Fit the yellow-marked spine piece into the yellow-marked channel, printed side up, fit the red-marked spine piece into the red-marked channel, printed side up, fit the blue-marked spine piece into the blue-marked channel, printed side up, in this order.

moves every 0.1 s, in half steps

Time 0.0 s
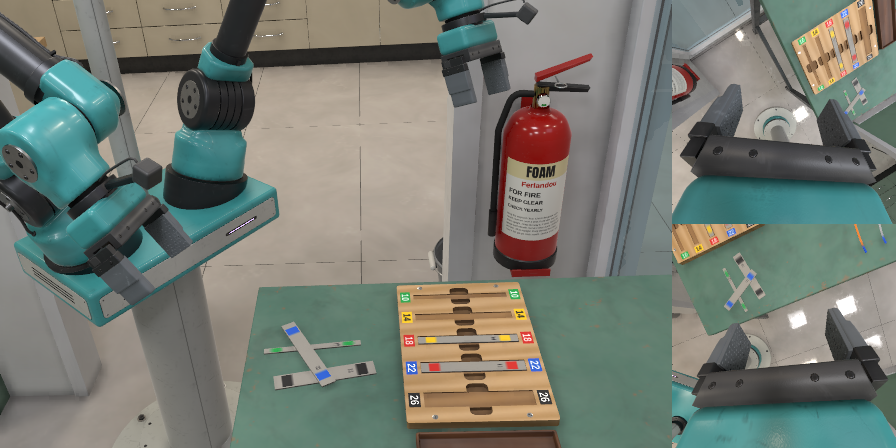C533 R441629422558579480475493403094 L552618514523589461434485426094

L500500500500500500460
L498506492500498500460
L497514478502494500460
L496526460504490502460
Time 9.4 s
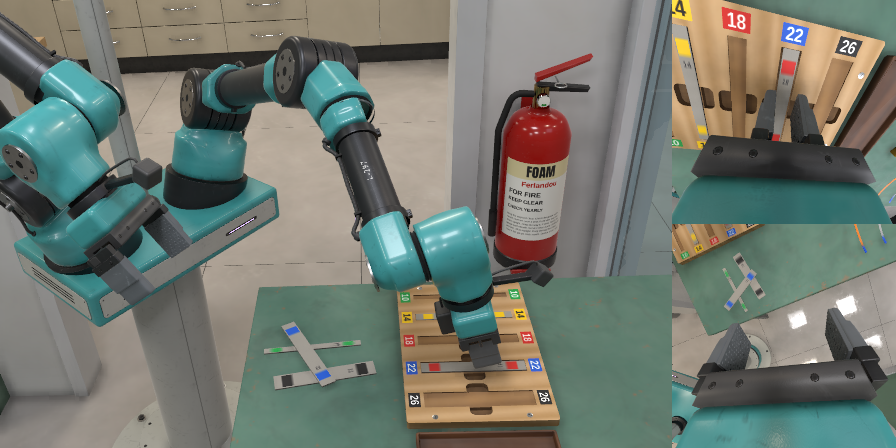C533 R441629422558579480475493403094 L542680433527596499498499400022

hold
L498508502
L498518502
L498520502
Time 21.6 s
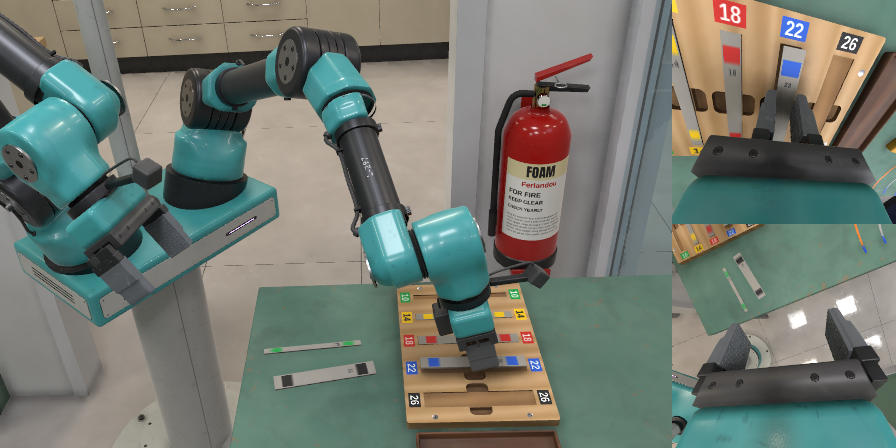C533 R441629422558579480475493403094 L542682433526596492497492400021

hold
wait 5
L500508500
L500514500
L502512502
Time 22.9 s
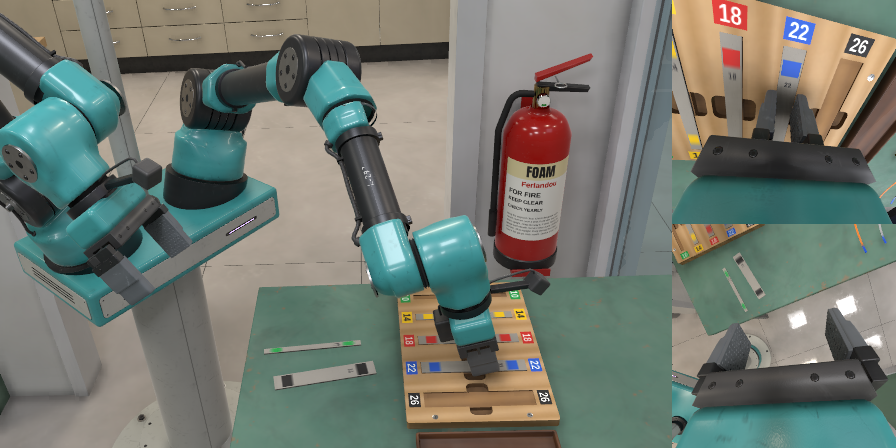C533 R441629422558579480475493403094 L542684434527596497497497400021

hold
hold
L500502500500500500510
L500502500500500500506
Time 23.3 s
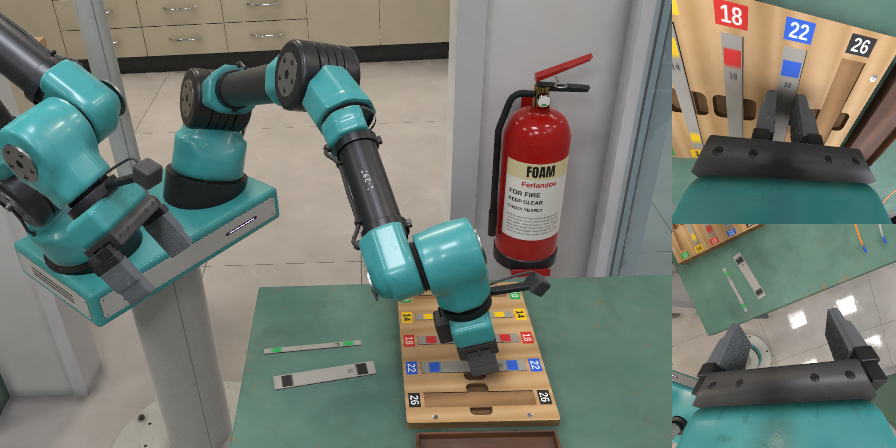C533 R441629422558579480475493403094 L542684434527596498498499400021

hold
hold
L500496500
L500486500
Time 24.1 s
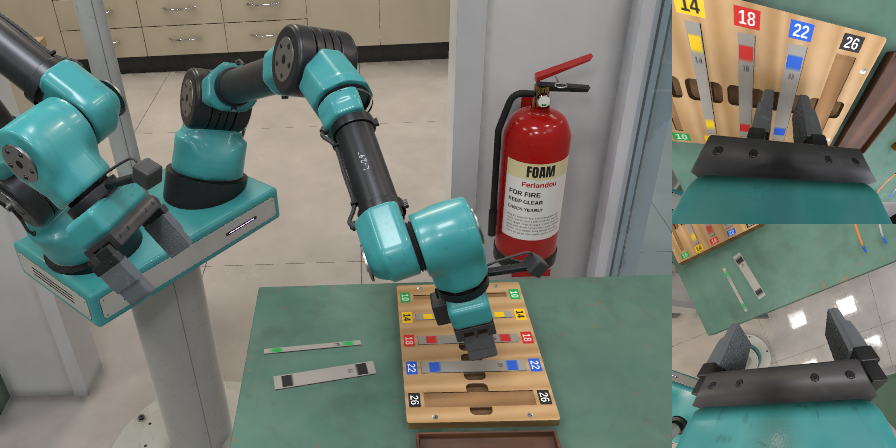C533 R441629422558579480475493403094 L541677435527596498498499400027

L474436541
L471440542
L472450540
L476462535
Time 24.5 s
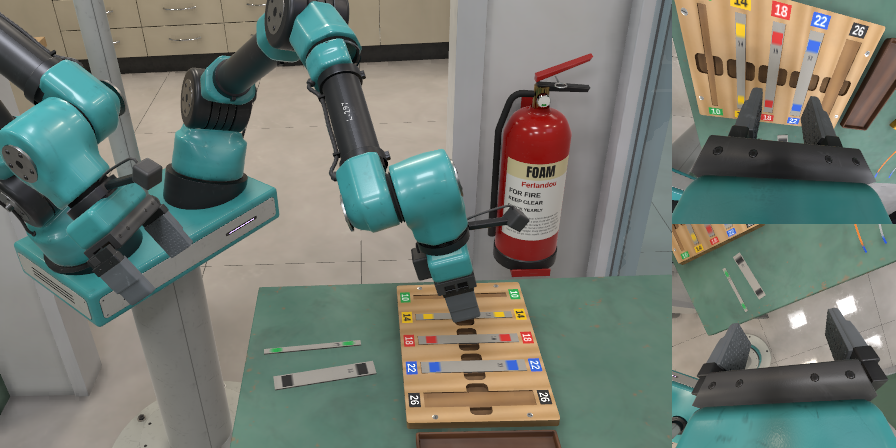C533 R441629422558579480475493403094 L535663445527596498498499400050

L483474525
L491488514
hold
hold
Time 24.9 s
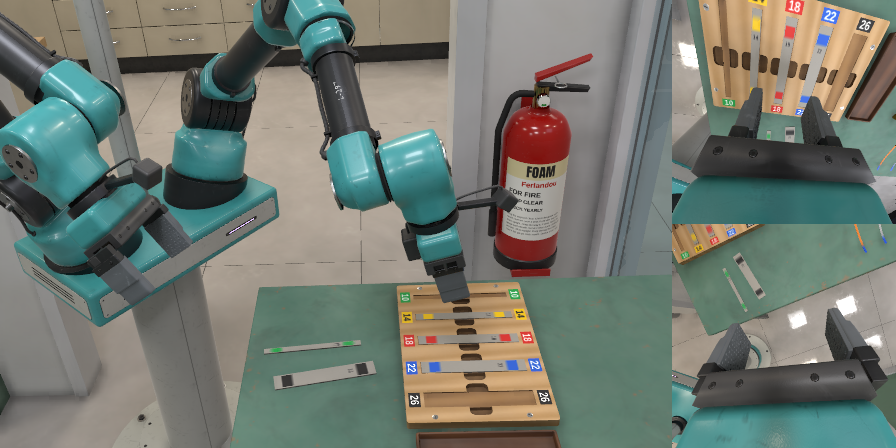C533 R441629422558579480475493403094 L532659448527596498498499400050

hold
hold
hold
hold
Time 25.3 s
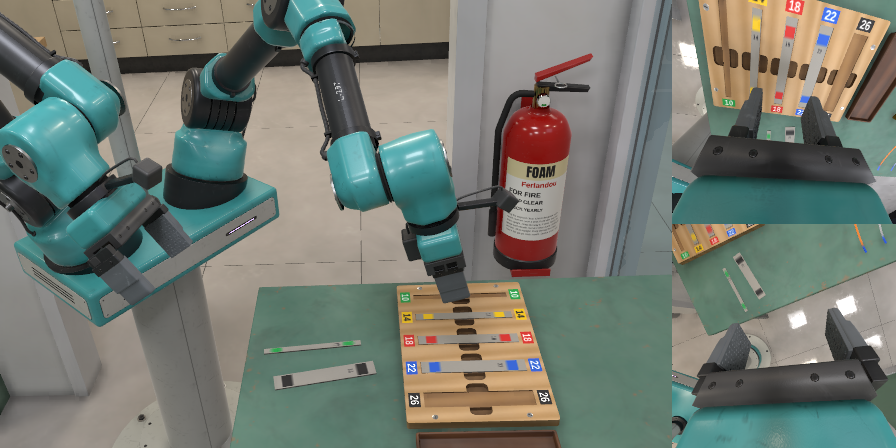C533 R441629422558579480475493403094 L533659448527596498498499400050

hold
hold
hold
hold
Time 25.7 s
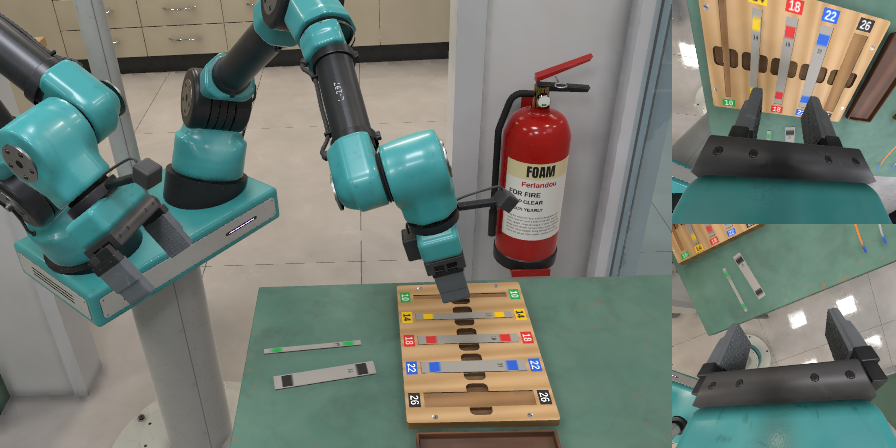C533 R441629422558579480475493403094 L533659448527596498498499400050

done
